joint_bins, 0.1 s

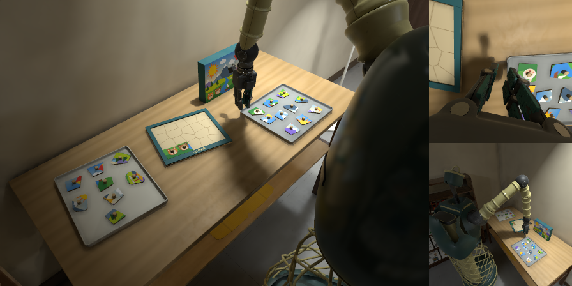R joints 140 35 -27 121 -32 -10 39, 472 -572 88, 0 1 -100, -77 -64 0, 22. Torso joints 703. Base. Camera 307 462 859, 19 -69 -69, -96 -27 0

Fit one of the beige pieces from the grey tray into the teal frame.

132 134 119 126 132 127 141 50 128 128 128 128
